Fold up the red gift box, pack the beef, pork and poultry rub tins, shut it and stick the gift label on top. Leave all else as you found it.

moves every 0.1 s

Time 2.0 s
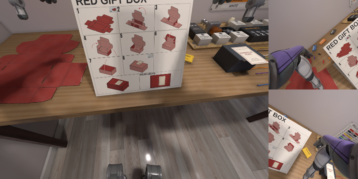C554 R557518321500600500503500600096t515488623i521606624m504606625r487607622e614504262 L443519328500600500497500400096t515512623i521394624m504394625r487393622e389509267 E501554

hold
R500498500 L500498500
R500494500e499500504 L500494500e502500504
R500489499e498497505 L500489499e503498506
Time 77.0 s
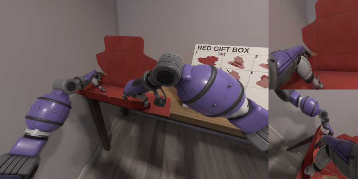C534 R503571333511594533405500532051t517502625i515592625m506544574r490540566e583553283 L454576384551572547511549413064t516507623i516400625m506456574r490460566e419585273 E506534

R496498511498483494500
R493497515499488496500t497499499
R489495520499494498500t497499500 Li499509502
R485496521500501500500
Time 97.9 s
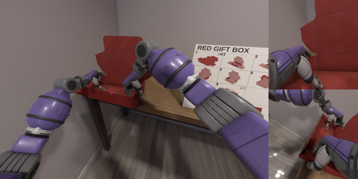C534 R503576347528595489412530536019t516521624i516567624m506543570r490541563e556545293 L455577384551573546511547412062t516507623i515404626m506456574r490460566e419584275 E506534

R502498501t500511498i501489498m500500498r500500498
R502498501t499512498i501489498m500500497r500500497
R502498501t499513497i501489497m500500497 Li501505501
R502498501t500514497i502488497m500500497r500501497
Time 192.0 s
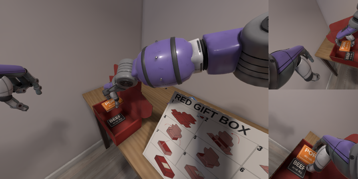C534 R476583342498600507434494575052t515512624i520578626m504578626r488579621e558509291 L425547308499599514508514401029t515484625i515422626m506457574r490460566e378514220 E506534

R502551499499503499500
R501547499e500539508 Le500500500
R500540500e501536506
R501532500t502525496r500498500
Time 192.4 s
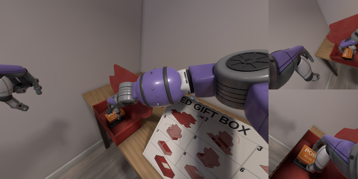C534 R476602342499600506435495576052t515512624i520578626m504578626r488579621e557524295 L425547308499599514508514401029t515484625i515422626m506457574r490460566e378514220 E506534

R500524500
R500517500
R500510500
Rt501526495r500498500
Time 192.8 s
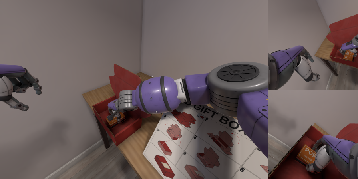C534 R476608342499600506435495576052t516512625i520578626m504578626r488578622e557530295 L425547308499599514508514401029t515484625i515422626m506457574r490460566e378514220 E506534

hold
hold
Rt500514499i500493499m500495499r500499500
Rt500499500i500499500m500499500r501500500
Ri500501500m500501500r500501500
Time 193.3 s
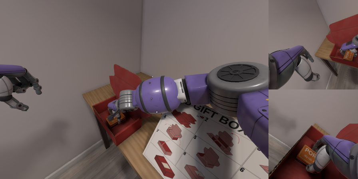C534 R476608342499600506435495576054t516510625i520579626m504578626r488578622e557530295 L425547308499599514508514401029t515484625i515422626m506457574r490460566e378514220 E506534

Rt500499500i500502500m500502500r500502500
R500499500501500499500t500499500i500503500m500503500r500503500
R500497500t500498500i500503500m500503500r500504500
R500485499t500494500i500508500m500508500r500509500
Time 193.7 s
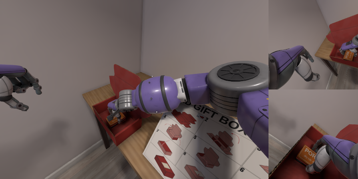C534 R476607342500600507435494576059t516508625i521582626m504582626r488582622e556530295 L425547308499599514508514401029t515484625i515422626m506457574r490460566e378514220 E506534

R500470499t499490500i500512500m500513500r500513500e503479498
R501457499t499488500i500514500m500515500r500515500e505469496
R502451496499499501500m500510499e507467494
R508454485499498501500t500497499e517468491
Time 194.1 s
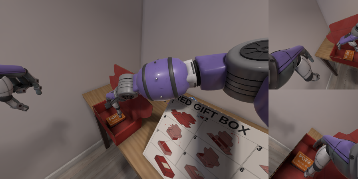C534 R477589340499600507435494576087t515495625i521597626m504597626r488598622e559519294 L425547308499599514508514401029t515484625i515422626m506457574r490460566e378514220 E506534

R515458474499497500500e524469488
R521466466499496500500e531473485
R525468464499496500500
R529470464499496500500
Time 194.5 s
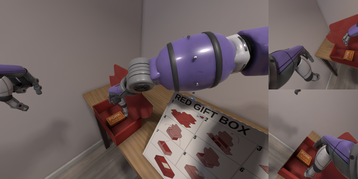C534 R486574326498600507431494572087t515496624i521598626m504598625r488599622e572507287 L425547308499599514508514401029t515484625i515422626m506457574r490460566e378514220 E506534

R530473465499496499500
R533473466499497499500t500500501
R534474469499497499500e537484470
R536474471499497500500e540495469
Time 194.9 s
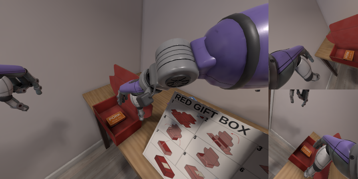C534 R500562312499600507427494569087t515496624i521598626m504598625r488599622e588500276 L425547308499599514508514401029t515484625i515422626m506457574r490460566e378514220 E506534

R537475472498498500500e542505469
R540475474498498500500e543513467
R542475476499498499500e541516465
R543477478e537520465
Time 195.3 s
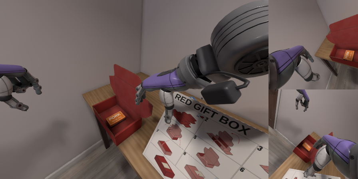C534 R517551301498600506426495567087t515496625i521598626m504598625r488599622e606504262 L425547308499599514508514401029t515484625i515422626m506457574r490460566e378514220 E506534

R544478480499499499500e533522464
R546480483498499499500e530519460
R548480485498499500500e525521460
R549481486e522523460
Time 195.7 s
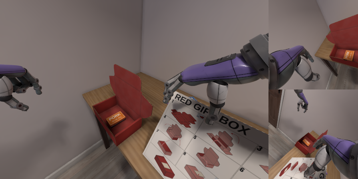C534 R536543294498600505425495566087t515496625i521598626m504598625r488599622e619513245 L425547308499599514508514401029t515484625i515422626m506457574r490460566e378514220 E506534

R552483488499499499500
R552485490499499499500
R553487491498499499500
R554491493498498499500
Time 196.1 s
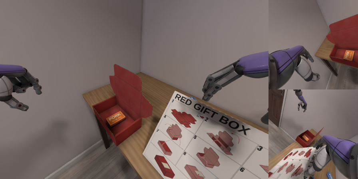C534 R558536289499600504424496564087t515496625i521598626m504598625r488599622e625522229 L425547308499599514508514401029t515484625i515422626m506457574r490460566e378514220 E506534

R553495494
R555498494499497499500
R555502494499496499500
R554508493498495499500
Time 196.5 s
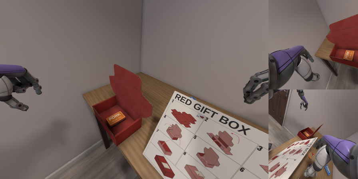C534 R581536286499600503420497560087t515496625i521598626m504598625r488599622e627528218 L425546308499599514508514401029t515484625i515422626m506457574r490460566e378514220 E506534

R553513493498493499500
R550520490499491499500
R546527487499490499500
R539532483499488499500
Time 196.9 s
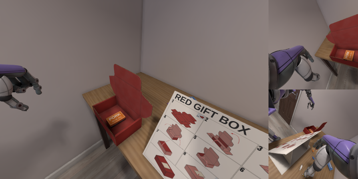C534 R601545281499600502413498549087t515496625i521598626m504598625r488599622e627533209 L425547308499599514508514401029t515484625i515422626m506457574r490460566e378514220 E506534

R533536481499487499500e498513483 Le500500501
R527540478499486499500
R522543476500485499500
R516544474499484499500
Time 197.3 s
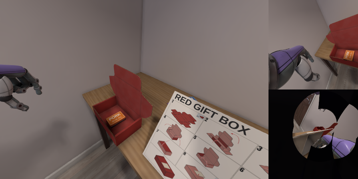C534 R612563272499600501404499529087t515496625i521598626m504598625r488599622e625538201 L425547308499599514508514401029t515484625i515422626m506457574r490460566e378514220 E506534

R512544472499484499500
R508545472499485499500
R505546471500485500500e493511481
R502546471500486500500
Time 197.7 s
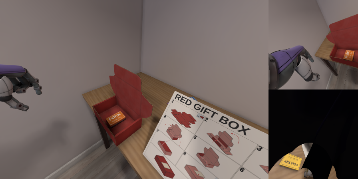C534 R615582259499600501400499507087t515496625i521598626m504598625r488599622e623541193 L425547308499599514508514401029t515484625i515422626m506457574r490460566e378514220 E506534

R500545473500487500500
R499547477500489499500
R498545481500491499500e496504492
R499530488500494500500
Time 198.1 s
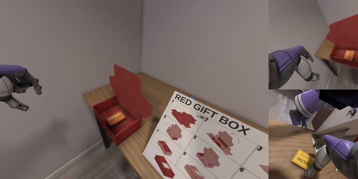C534 R614601250500600500400500492087t515496625i521598626m504598625r488599622e621543187 L425547308499599514508514401029t515484625i515422626m506457574r490460566e378514220 E506534

R500510496500498500500
hold
hold
hold
R500500500
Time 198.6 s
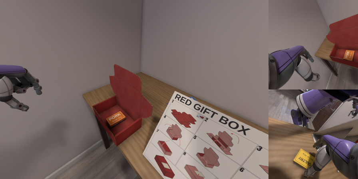C534 R615602250500600500400500491087t515496625i521598626m504598625r488599622e620544187 L425547308499599514508514401029t515484625i515422626m506457574r490460566e378514220 E506534

R500508499t500504500i500496500m500494501r500495500
R500521498t500510500i500490500m500488501r500490500
R500527498500501500500t500510500i500490500m500488500r500489500
R500523499t500510499i501490499m500489499r500489500
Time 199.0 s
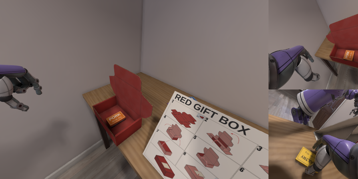C534 R614609249500600500400500492069t515504625i520589626m504587626r488590622e621544188 L425547308499599514508514401029t515484625i515422626m506457574r490460566e378514220 E506534

R500514500t500510500i501490500m500488500r500489500
R500506500t500510500i500489500m500495500r500490500
Rt500504500i500495500m500501500r499495500
R500500500t500505499m500497499r500499500
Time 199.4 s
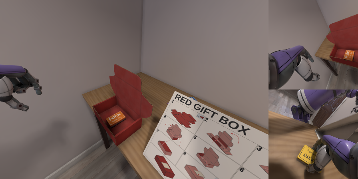C534 R614613249500600500400500492055t515511625i521580626m504581625r487579622e621543189 L425547308499599514508514401029t515484625i515422626m506457574r490460566e378514220 E506534

Rt501522496i500489498m500492498r500497499
Rt503538491i499479496m500487497r500495499
Rt503542488i499476495m500487497r500494499
Rt503543487i499475494m500485497r500494499
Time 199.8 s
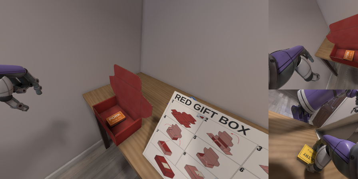C534 R614613249500600500400500492051t516513624i521579625m504579625r487579622e621543188 L425547308499599514508514401029t515484625i515422626m506457574r490460566e378514220 E506534

Rt502542488
R500494500t501538490i500477495m501486497
R500483500t501533492i500480497m501488498r501495500e498503496
R499471504t500528494i500484497m501490498r501497500e499501498
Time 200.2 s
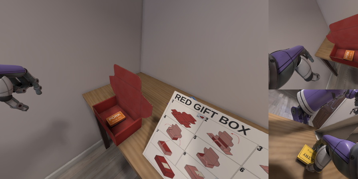C534 R614608249500600500400500492051t516513624i521579625m504578625r488578622e621543187 L425547307499599514508514401029t515484625i515422626m506457574r490460566e378514220 E506534

R498461513t499524496i500487498m500492498e502498504
R495458524500501500500t499520497i500489498e507494516
R493462534t498518498i500490499m500493499r500498500e510493525
R490465540500502500500t499518498i500491499m500494499e512490535
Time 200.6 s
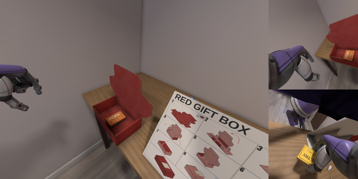C534 R612591261500600500400500493052t515511625i521578625m504578625r488578622e623542193 L425547308499599514508514401029t515484625i515422626m506457574r490460566e378514220 E506534

R487467542t500525496i500488499m500493499r500497499e511488538
R485468541500502501500t501531493i500484497m501490498r500496499e508489538
R483468540t501534493i500482497
R481468539
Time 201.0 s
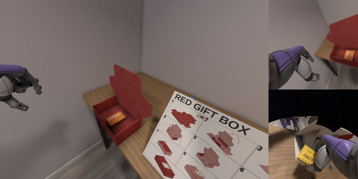C534 R605578278499600500400499495051t515512625i522578626m504578625r488579622e627537209 L425547308499599514508514401029t515484625i515422626m506457574r490460566e378514220 E506534

R478469538t501532493i499483497
R476468538t501531494i499484497
R475469535501501500500t501529494i499485497m500490498
R472468534t501528495m500491498
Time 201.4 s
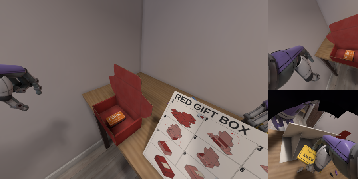C534 R595564294499600500400499496051t515512625i521578625m504578625r487578622e627529225 L425547308499599514508514401029t515484625i515422626m506457574r490460566e378514220 E506534

R469468532t501527495i500486498r500497500
R467470530
R465471529t501526495
R463471527t501528495e486478532
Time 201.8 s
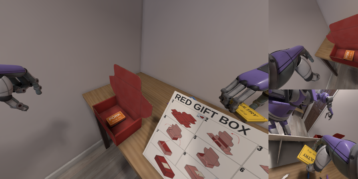C534 R580551306499600500400499496052t515512625i521578626m504578625r487579622e623522240 L425547308499599514508514401029t515484625i515422626m506457574r490460566e378514220 E506534

R461472525e484478530
R459474522e482480530
R456474520e480480529
R455476518
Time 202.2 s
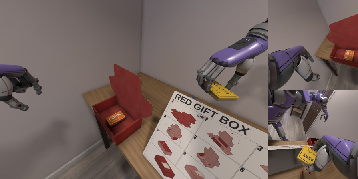C534 R563540316499600500400499496051t515512625i521578626m504578625r487579622e615512254 L425547308499599514508514401029t515484625i515422626m506457574r490460566e378514220 E506534

R453478516
R452481514501501500500
R450482511501502500500
R449485509501503501500
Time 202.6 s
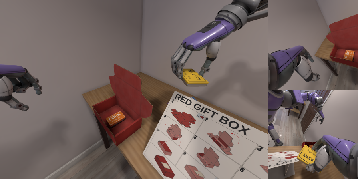C534 R542532321500600501400500498051t515512625i521578626m504578625r487579622e605506265 L425547308499599514508514401029t515484625i515422626m506457574r490460566e378514220 E506534

R448488508501503501500
R449492507500504500500
R447495505500505500500
R446499504501507500500e473487514
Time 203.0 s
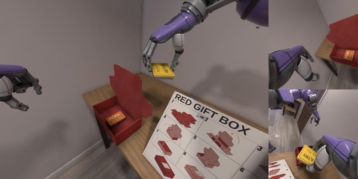C534 R519529324500600501400500505051t515512625i521578626m504578625r487579622e593502273 L425547308499599514508514401029t515484625i515422626m506457574r490460566e378514220 E506534

R447503504501508500500e473487511
R448509504501510500500e472489511
R449515504501512501500e473491510
R452522506501514501500e473491509
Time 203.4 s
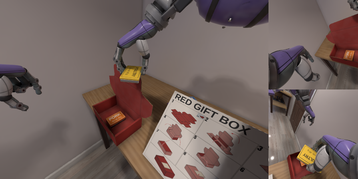C534 R497533326500600502402500520051t515512625i521578626m504578625r487579622e581496278 L425546307499599514508514401029t515484625i515422626m506457574r490460566e378514220 E506534

R456528508501516500500e472492508
R462534509501518500500e472492506
R469538511501519500500
R476543514501519500500e476503509
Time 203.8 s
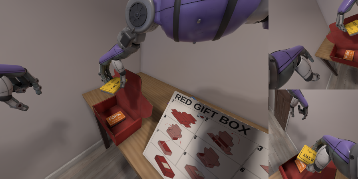C534 R481548330502600502411501545051t515512625i521578626m504578625r487579622e568493282 L425546307499599514508514401029t515484625i515422626m506457574r490460566e378514220 E506534

R482546516501519501500e480514514
R487549517501519501500e483520515
R492551517501518500500e482521514
R496551516501516500500e486524513
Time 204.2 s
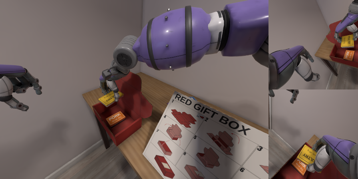C534 R476569337502600502426500567051t515512625i521578626m504578625r487579622e560500288 L425547307499599514508514401029t515484625i515422626m506457574r490460566e378514220 E506534

R498553515500514500500e486527513
R501553512500510500500e491533513
R502553508501506500500e494533511
R502549505501504500500e498534509
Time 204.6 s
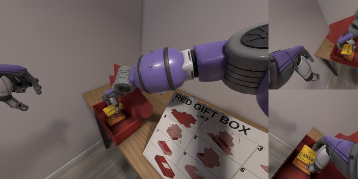C534 R475591341502600501435500576051t515512625i521578626m504578625r487579622e555513293 L425546307499599514508514401029t515484625i515422626m506457574r490460566e378514220 E506534

R501540502e501534507 Le500500501
R501531500e500527505
R501523500 Le501497499
R501514500t502528494i499485497r501496499
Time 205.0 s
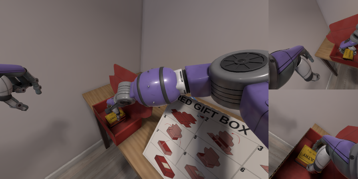C534 R476603341502600502435500576051t515512625i521578626m504578625r487579622e555525295 L425546308499599514508514401029t515484625i515422626m506457574r490460566e378514220 E506534

hold
hold
R500500500t501530494m500490498
Ri499484497
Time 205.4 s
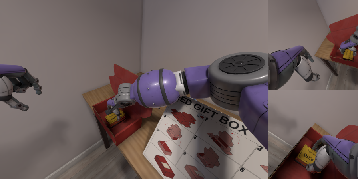C534 R476604341502600502435500576051t516512624i521578625m504578625r488578621e555526295 L425547308499599514508514401029t515484625i515422626m506457574r490460566e378514220 E506534

Rt500515498i500492499m500495499r500498500 L503495491501504500500t500498500i500502500
Rt500500499i501500500m501500500r500500501 L508485476502511501500t500490499i501510499m500500499r500499499
Rt500499500i500501500m500501500r500501500 L511477466503516502500t500498500i500502500m500499500r500499500
Rt500499500i500502500m500502500r500502500 L511477465503518501500t500491499i500508499
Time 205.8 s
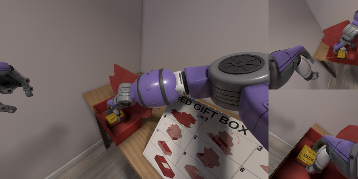C534 R476604341502600502435500576055t516509624i521580625m504580626r488579622e555526295 L428540298500598517491517402022t515479624i516427625m506456574r490459566e380512209 E506534

Rt500499500i500502500m500502500r500503499 L510480469503519501500t499502500i499498500m500500501r500500501
R500500501501500499500t500498500i500503500m500503500r500503500 L509483472503519500500t500502500
R500492500t500494500i500508500m500508500r500508500 L507486476503519500500
R500479500500500500500i500508500m500508500r500508500 L506489479503519500500
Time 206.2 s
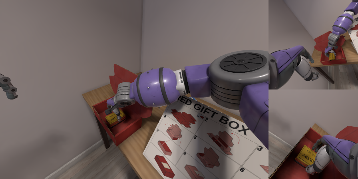C534 R476602341503600503435500576065t516506624i521586625m504585626r488585622e555525295 L432533286504597522465522409023t515480624i515427625m506457574r490459566e382519197 E506534

R500466500t499497500 L504492484503518500500
R500456498500499500500 L503495488502518500500
R501456489501495501500e512473493 L501498492502518500500
R503460477503490502500e521472490 L500501496502519500500
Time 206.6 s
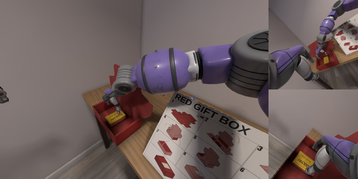C534 R476584338501600504432498573070t515504624i521589625m504589626r488589621e558515293 L433532282510596524442526423023t515480624i515426625m506457574r490459566e381527196 E506534

R505470467505486502500 L498505500503519500500
R507478463506484502500 L497508504503518500500
R510482461506483503500 L495512509502518500500
R515484461505483504500e536491485 L494515513502518501500
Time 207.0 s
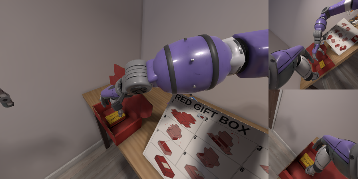C534 R480574323495599513417489555070t515504624i521589625m504589626r488589621e571508288 L432536284517595524423528442023t515480624i515426625m506457574r490459566e379532201 E506534

R519485460504483505500e539493482 L492518518502518501500
R521486461504483505500e539495480 L491521522502518500500
R521486461504483505500e540495477 L488525527502518500500
R521485461503483505500 L487528531502518500500
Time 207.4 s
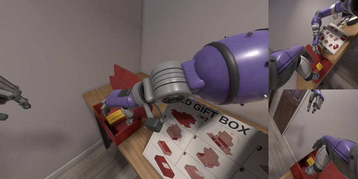C534 R488568306484597518408479532070t515504624i521589625m504589626r488589621e587506280 L428545294524595521411530466023t515480624i515426625m506457574r490459566e376533211 E506534

R516489469502487504500 L486530534502517500500
R508495485 L485532537502517501500
R502500496500498501500 L488526530502513501500
L494513516
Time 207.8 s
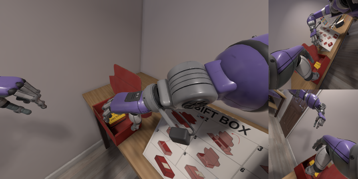C534 R491565300479596518406475523070t515504624i521589625m504589626r488589621e595505274 L423557307529594518406531486024t515480624i515426625m506457574r490459566e375532227 E506534

hold
R500500499
L500500499
Ri500501500m500499500
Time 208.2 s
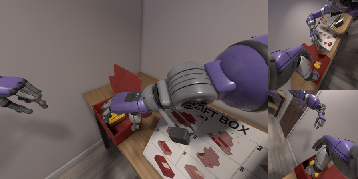C534 R491565300479596518406475523070t515504624i521589625m504589626r488589621e595505274 L423557307528594518406531486024t515480624i515426625m506457574r490459566e375532228 E506534

Rt500496501i498505501m500488497r500494499
Rt500490500i496511500m501465480r500472491
Rt500486499i495513498m501459462r501454468
Rt500488498i496510497m501470458r502460453
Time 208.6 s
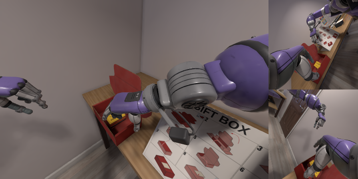C534 R491565300479596518406475523069t515492624i517602625m505549597r489550601e595505274 L423557307528594518406531486024t515480624i515426625m506457574r490459566e375532228 E506534

Rr502482459
Rm501497489r501496477
Ri500501500m501499494
Rm500500496r500500496
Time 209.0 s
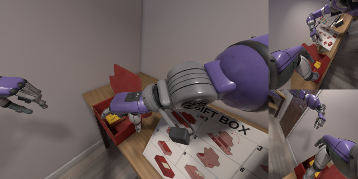C534 R491565300479596518406475523072t515488623i515606623m506543576r490540568e595505274 L423557307528594518406531486024t515480624i515426625m506457574r490459566e375532228 E506534

Rr500500498
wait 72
B500501498
B499504494
L500500500 B499508489
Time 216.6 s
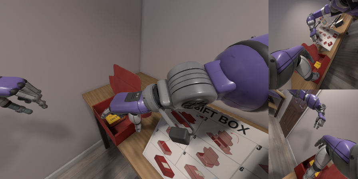C534 R491565300479596518406475523072t515488623i515606623m506543575r490540566e594505274 L422557307528594518406530486024t515480624i515426625m506457574r490459566e374532228 E506534

B498512483
B498516478
B497520473
B497524468
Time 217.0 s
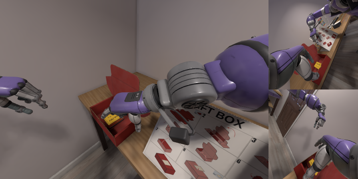C534 R491565300479596518406475523072t515488623i515606623m506543575r490540566e594505274 L423557307528594518406530486024t515480624i515426625m506457574r490459566e374532228 E506534

B497527463
B497529459
B496532456
B496534453
